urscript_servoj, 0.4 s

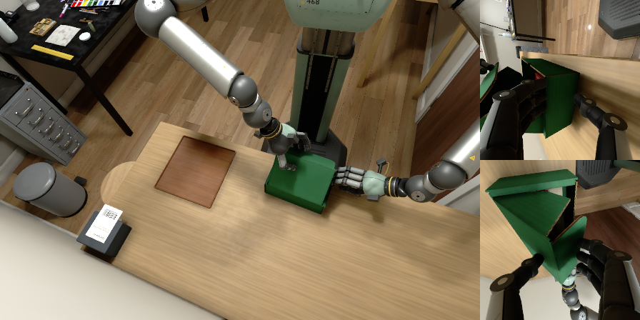R joints 93 34 -112 108 -42 8 -6, 476 -9 990, -4 51 -86, -98 14 14, 52, tips 0 -36 145, 23 35 146, 0 34 147, -23 34 146. L joints 59 51 -94 82 -38 38 24, 480 147 882, -11 -83 -55, 9 55 -83, 42, tips 0 31 145, 23 -29 146, 0 -29 146, -23 -29 146. Torso joints 838. Base. Camera 915 12 1774, -43 -22 -88, -29 95 -9
servoj([1.6221, 0.5999, -1.9525, 1.8814, -0.7247, 0.1390, -0.1077]) # right
rq_move(150) # right
set_thumb([0.000, -0.036, 0.145]) # right
set_index([0.023, 0.035, 0.146]) # right
set_middle([0.000, 0.034, 0.147]) # right
set_ring([-0.023, 0.034, 0.146]) # right
servoj([1.0351, 0.8940, -1.6367, 1.4358, -0.6670, 0.6629, 0.4185]) # left
rq_move(169) # left
set_thumb([0.000, 0.031, 0.145]) # left
set_index([0.023, -0.029, 0.146]) # left
set_middle([0.000, -0.029, 0.146]) # left
set_ring([-0.023, -0.029, 0.146]) # left
set_torso([0.838])
set_base([0.000, 0.000, 0.0000])

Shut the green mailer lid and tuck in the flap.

servoj([1.6282, 0.4701, -2.0087, 1.9389, -0.7995, -0.1755, -0.0520]) # right
set_thumb([0.000, -0.035, 0.145]) # right
set_index([0.023, 0.031, 0.146]) # right
servoj([1.0325, 0.8873, -1.6449, 1.4317, -0.6711, 0.6406, 0.4200]) # left
rq_move(199) # left
set_thumb([0.000, 0.031, 0.144]) # left
set_index([0.023, -0.019, 0.145]) # left
set_middle([0.000, -0.020, 0.145]) # left
set_ring([-0.023, -0.021, 0.145]) # left
set_base([0.000, 0.000, 0.0002])
